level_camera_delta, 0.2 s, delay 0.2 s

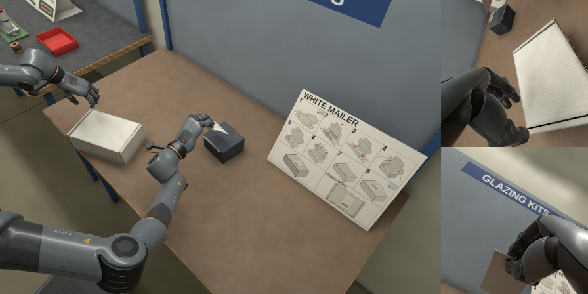R -59 745 707, 49 48 73, 39 -87 32, 0, tips 17 39 122, 24 51 124, 6 51 125, -13 51 120. L -523 796 858, -12 96 24, -99 -12 2, 42, tips 16 -17 123, 26 -76 125, 6 -76 124, -15 -76 121. Base. Camera 1811, 0 78 63, 100 0 0

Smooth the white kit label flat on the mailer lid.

R490501502500499500500t501508497i500494498m500496498r500500500 L500500501t500500500i500501500m500500500r500501500 B500500500
